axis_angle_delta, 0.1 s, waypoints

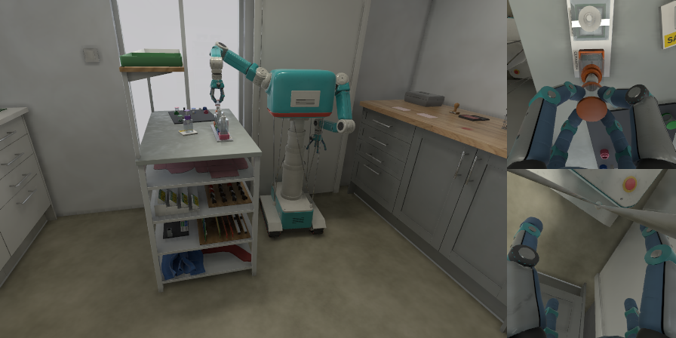R 131 -215 579, -1 0 -100, 98 -21 -1, 126, tips 0 -73 123, 72 0 123, 0 72 123, -72 0 123. L -155 562 1020, 2 0 -100, -77 64 -1, 26, tips 0 18 122, 18 0 122, 0 -21 122, -21 0 122. Base. Camera -1876 575 1356, 90 -13 -42, -13 -99 2

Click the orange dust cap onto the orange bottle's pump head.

right position: 0.0 0.0 0.0; rotation: 0.86 -0.31 0.41 0.7
left position: -0.7 -0.1 -3.1; rotation: 0.15 0.92 0.36 0.7; gripper: 1.2; thumb: 0.0 -2.0 -1.2; index: -2.9 -0.2 -1.9; middle: -0.3 3.4 -2.3; ring: 3.4 -0.2 -2.2
base: 0.0 0.0 0.0
